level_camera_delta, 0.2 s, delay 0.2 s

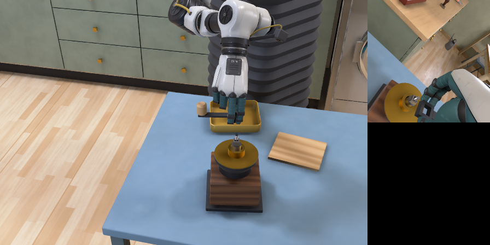R 102 675 901, -5 100 1, -12 1 -99, 20, tips 15 29 124, 24 63 125, 6 64 125, -10 42 56, -22 42 51. Base. Camera 902, -2 61 79, 100 3 0

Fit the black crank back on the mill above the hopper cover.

R504495468500495503485t503524492i498487496m500490496r500500500l500500500 B500500500
